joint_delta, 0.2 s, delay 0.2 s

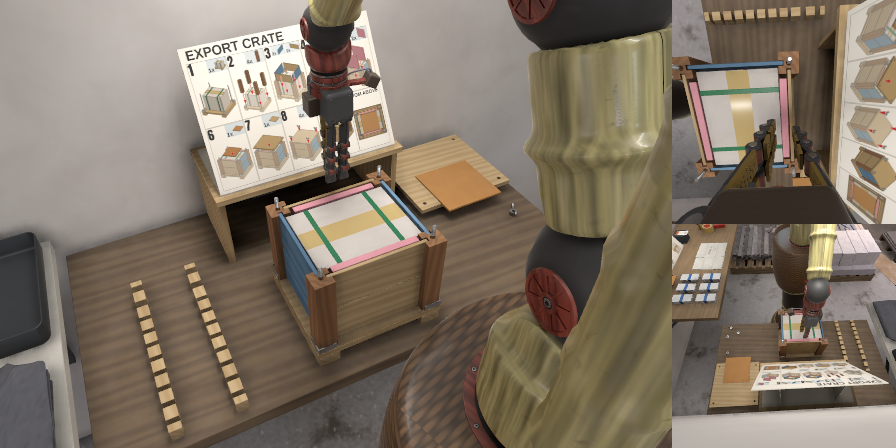R joints 20 26 35 78 0 40 -93, 615 -209 297, 0 -1 -100, 96 -29 1, 25. Torso joints 405. Base. Camera -40 346 917, 57 -48 -67, -67 -75 -3

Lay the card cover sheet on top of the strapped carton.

R499500498497500507500500 T501 B500500500
